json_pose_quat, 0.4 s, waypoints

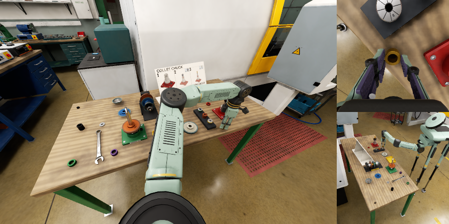R 676 -413 35, 0 0 -100, 92 -40 0, 33. Base. Head -7 41. Camera 240 -10 556, 75 -9 -66, -12 -99 0
{"arm": {"position": [0.676, -0.413, 0.035], "rotation": [0.002, 0.837, 0.547, -0.001], "gripper": 0.033}, "base": [0.000, 0.000, 0.000], "head": [-0.118, 0.720]}

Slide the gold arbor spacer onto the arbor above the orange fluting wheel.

{"arm": {"position": [0.647, -0.368, 0.144], "rotation": [0.001, 0.936, 0.351, -0.002], "gripper": 0.028}}
